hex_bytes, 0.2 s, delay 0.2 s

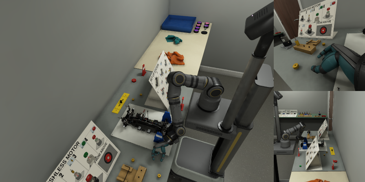R 60 1033 503, -18 58 -80, -97 0 22, 20, tips 13 17 104, 13 62 105, 5 37 62. Base. Camera 1066, -4 68 73, 100 6 0

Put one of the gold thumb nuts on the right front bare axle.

8897C18BB8FE7FC74BC04800800800800800800800800800800800800
